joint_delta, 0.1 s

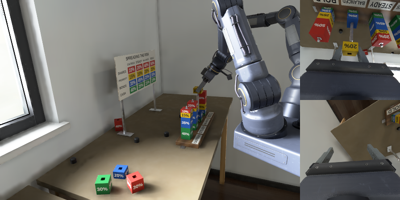R joints 10 30 10 62 -24 79 -8, 578 -330 324, 17 2 -99, -11 99 0, 110. L joints -35 30 2 114 -67 55 112, 455 81 209, 50 29 -82, -50 87 0, 44. Torso joints 535. Base. Camera -318 910 493, 80 -52 -29, -56 -83 -6

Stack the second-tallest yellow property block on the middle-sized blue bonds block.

L500502499501498499503489 B500500500
